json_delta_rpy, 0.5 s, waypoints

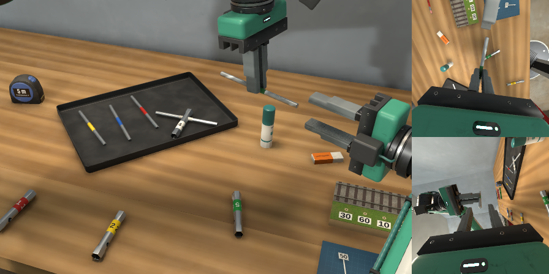R 753 51 230, -26 96 0, 0 0 -100, 36. L 721 154 242, 3 -13 -99, -97 -26 1, 7. Camera 296 -341 624, 44 67 -60, 83 -55 0

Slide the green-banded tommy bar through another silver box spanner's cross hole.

{"right": {"position": {"x": -17.0, "y": 58.2, "z": 1.3}, "rotation": {"roll": -0.1, "pitch": 0.0, "yaw": 0.0}}, "left": {"position": {"x": 0.0, "y": 0.1, "z": -0.1}, "grip": 0.00}}
